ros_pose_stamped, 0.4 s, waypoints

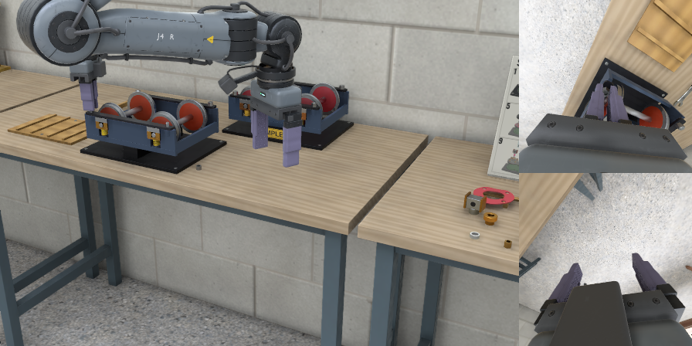R 160 -247 210, 0 0 -100, 0 -100 0, 94. L 35 452 133, 0 0 -100, 66 75 0, 12. Base. Camera -439 -1191 638, 47 79 -39, 86 -52 0
right_pose: {position: {x: 0.1597, y: -0.2465, z: 0.2103}, orientation: {x: -1.000, y: 0.002, z: -0.001, w: 0.000}}
right_gripper: {position: 0.0940}
left_pose: {position: {x: 0.0352, y: 0.4521, z: 0.1333}, orientation: {x: -0.352, y: -0.936, z: 0.002, w: 0.000}}
left_gripper: {position: 0.0121}
base: {forward: 0.0000, left: 0.0000, turn_left: 0.000}

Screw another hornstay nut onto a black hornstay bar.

right_pose: {position: {x: 0.1599, y: -0.2465, z: 0.2106}, orientation: {x: -1.000, y: 0.002, z: -0.001, w: 0.000}}
left_pose: {position: {x: 0.0352, y: 0.4520, z: 0.1334}, orientation: {x: -0.699, y: -0.715, z: 0.000, w: 0.000}}
left_gripper: {position: 0.0093}
